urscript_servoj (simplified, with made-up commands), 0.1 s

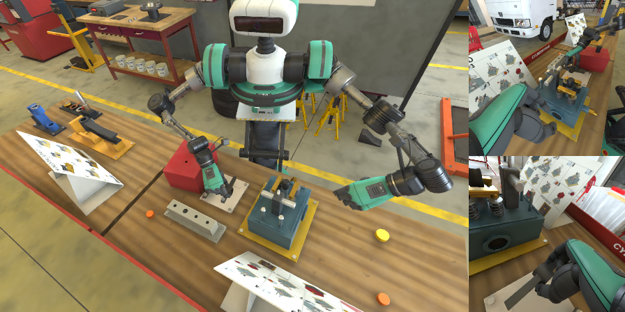R joints 41 61 -53 121 55 -50 43, 447 -116 888, -10 33 -94, 95 30 0, 23, tips 15 19 124, 14 69 125, 6 44 64, -10 41 57, -21 40 52. L joints 66 46 -37 65 107 -103 -30, 505 273 1041, -47 -27 -84, -51 86 1, 12, tips 15 -28 124, 15 -66 126, 6 -43 74, -10 -40 66, -22 -39 60. Torso joints 276. Base. Camera 938 73 1647, -66 -19 -73, -17 98 -10
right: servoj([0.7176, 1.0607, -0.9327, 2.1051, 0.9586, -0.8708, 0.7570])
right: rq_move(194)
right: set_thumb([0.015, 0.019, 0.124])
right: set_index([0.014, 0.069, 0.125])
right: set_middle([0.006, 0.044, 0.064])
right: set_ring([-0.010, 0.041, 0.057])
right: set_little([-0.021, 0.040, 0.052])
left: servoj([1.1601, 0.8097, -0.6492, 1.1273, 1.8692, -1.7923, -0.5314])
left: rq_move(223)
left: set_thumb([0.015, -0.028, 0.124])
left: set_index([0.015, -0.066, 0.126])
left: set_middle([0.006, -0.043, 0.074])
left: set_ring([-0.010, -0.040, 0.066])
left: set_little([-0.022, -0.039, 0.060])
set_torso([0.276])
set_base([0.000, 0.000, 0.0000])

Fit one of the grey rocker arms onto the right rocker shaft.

right: servoj([0.8100, 0.9379, -0.9188, 2.1031, 0.9164, -1.0288, 0.8542])
right: rq_move(233)
right: set_thumb([0.019, 0.046, 0.117])
right: set_index([0.018, 0.044, 0.117])
right: set_middle([0.006, 0.045, 0.062])
right: set_ring([-0.011, 0.042, 0.056])
right: set_little([-0.021, 0.041, 0.051])
left: servoj([1.1590, 0.8105, -0.6488, 1.1285, 1.8697, -1.7918, -0.5313])
left: rq_move(224)
left: set_index([0.015, -0.066, 0.125])
left: set_little([-0.021, -0.039, 0.060])
set_base([0.000, 0.000, -0.0003])
